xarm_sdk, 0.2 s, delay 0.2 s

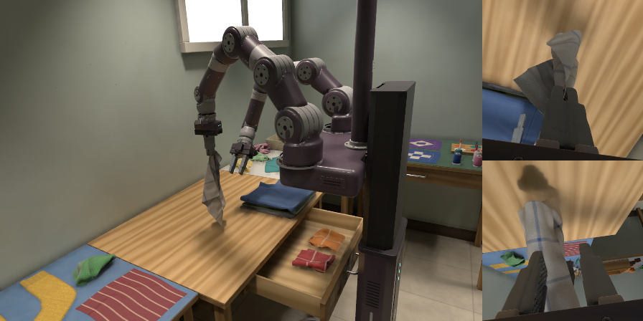R 465 -71 1000, -6 69 -72, -100 -9 0, 37. L 483 66 1124, 0 0 -100, 99 13 0, 2. Base. Camera -282 989 1485, 53 -78 -32, -84 -54 -7
right.set_servo_cartesian([464.6, -71.1, 999.7, 179.8, 44.0, -85.1])
right.set_gripper_position(333)
left.set_servo_cartesian([483.0, 65.5, 1124.4, 179.8, 0.0, 97.6])
left.set_gripper_position(16)
base.move(0.0, 0.0, 0.0)

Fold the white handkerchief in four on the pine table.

right.set_servo_cartesian([464.5, -71.2, 999.6, 179.8, 44.0, -85.2])
left.set_servo_cartesian([487.4, 63.5, 1124.4, 180.0, 0.4, 113.1])
left.set_gripper_position(33)
